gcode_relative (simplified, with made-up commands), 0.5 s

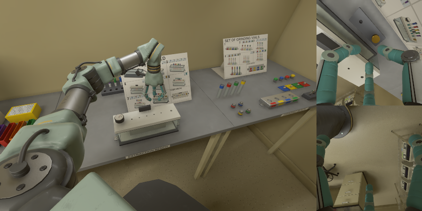R 333 -430 441, 0 0 -100, 14 -99 0, 142, tips 0 -84 145, 73 42 146, -72 42 146. L 545 391 153, -1 0 -100, 78 62 -1, 38, tips 0 27 146, 23 -14 147, -23 -13 147. Base. Head 35 42. Camera 93 48 612, 60 43 -68, 58 -82 0

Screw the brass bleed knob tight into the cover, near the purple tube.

T1 G91 G1 X0.2 Y-0.4 Z-0.2
T2 G91 G1 X12.6 Y-3.6 Z-73.8 A-0.1 B0.3 C11.6 S37.6
